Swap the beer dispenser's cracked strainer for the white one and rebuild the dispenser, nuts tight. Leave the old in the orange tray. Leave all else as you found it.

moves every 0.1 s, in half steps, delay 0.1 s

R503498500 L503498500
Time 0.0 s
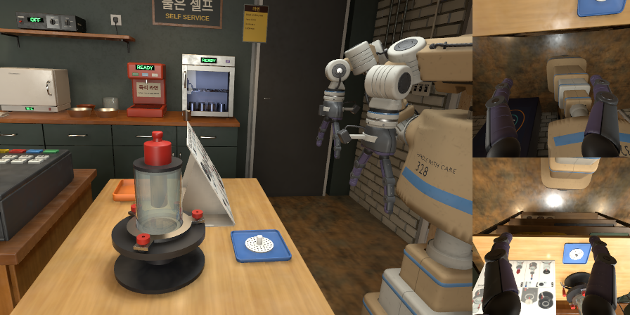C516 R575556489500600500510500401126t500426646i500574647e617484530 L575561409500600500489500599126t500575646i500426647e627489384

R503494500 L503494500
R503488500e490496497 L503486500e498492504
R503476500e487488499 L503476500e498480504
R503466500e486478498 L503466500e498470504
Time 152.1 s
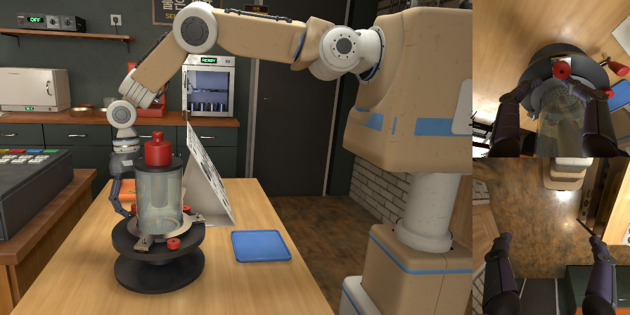C516 R647501525500600500400500490126t500426646i500574647e686434486 L440585430508599492568500573029t500523646i500477647e480479425

L511492546512500514500t500501500
L488494535510500510500t500504501
L480496541i500511498
L472498510i500516497
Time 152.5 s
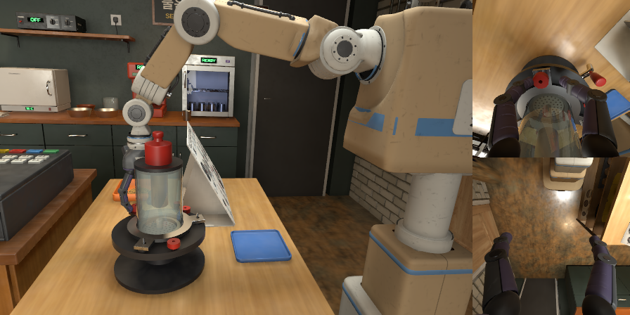C516 R647501525500600500400500490126t500426646i500574647e686434486 L441585439500600499567501574043t500522645i500463648e480474424

L464498452i500519496
L474496428t500501500i500514497
L501494446498500497500i500502500
L521496456489500491500i500496501
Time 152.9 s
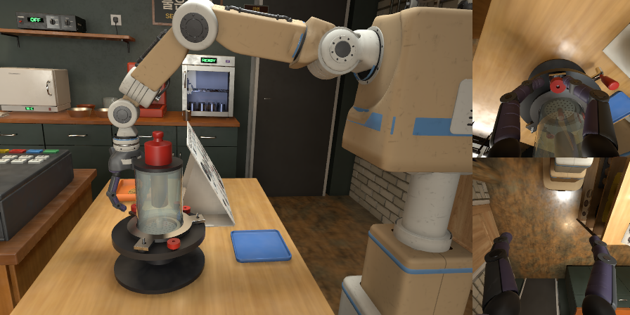C516 R647501525500600500400500490126t500426646i500574647e687434486 L435585434501600500568500574032t500531647i500482645e480477423

L521498453481502484500t500491499
L525498487t500488498i500496501
L541498545501500502500t500488498
L535496568511498512500
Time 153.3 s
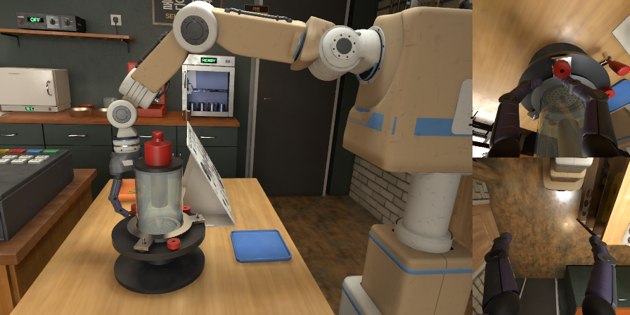C516 R647501525500600500400500490126t500426646i500574647e686434486 L440585430508599492568500573030t500523646i500477646e480478425

L510492549513498515500t500501500
L488494535511500509500t500503501
L480496541508502504500t500504501i500511498
L472498510i500517497
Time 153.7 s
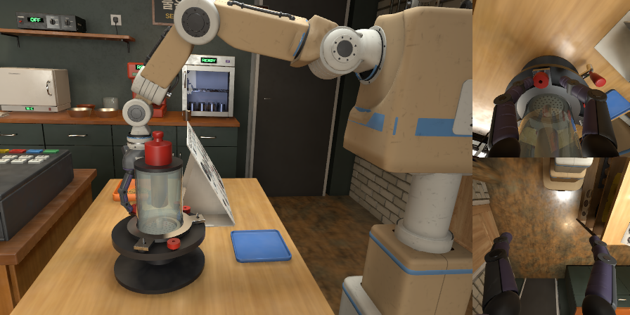C516 R648501525500600500400500490126t500426646i500574647e686434486 L441585439500600499567501574043t500523646i500463648e480474424

L464498452t500501500i500519497
L476496427499500498500i500513497
L501494443498500497500i500501500
L521496456489500491500i500496501
